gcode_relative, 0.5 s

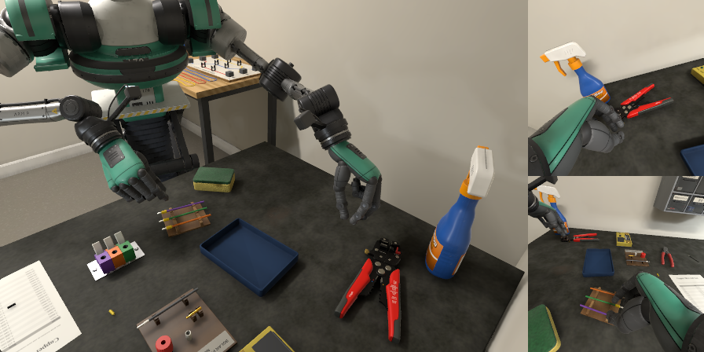R 483 -30 70, 1 50 -87, 100 -3 0, 6, tips 15 32 124, 16 62 126, 6 43 74, -10 40 66, -21 39 60. L 717 279 74, 21 -22 -95, -84 -55 -5, 4, tips 15 -38 124, 24 -57 126, 6 -58 125, -10 -40 66, -22 -39 60. Base. Camera 1059 -67 457, -76 36 -54, 43 90 0

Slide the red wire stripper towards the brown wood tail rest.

T2 G91 G1 X34.0 Y-8.2 Z0.3 A0.0 B0.0 C1.3 S35.4
T2 M100 (thumb) 0.1 21.3 0.1
T2 M100 (index) 0.0 -17.2 -0.1
T2 M100 (middle) 0.0 -18.4 0.0
